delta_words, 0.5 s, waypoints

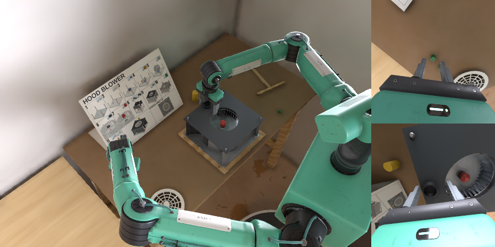R 97 1151 911, -1 100 0, 70 0 -71, 70. L -229 1227 613, 0 100 0, 100 0 -9, 37. Base. Camera 1277, 0 81 58, 100 0 0

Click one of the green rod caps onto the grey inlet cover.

R right 24 up 37 away 5 L down 34 near 1 tipaway 0 close 37 B500500500
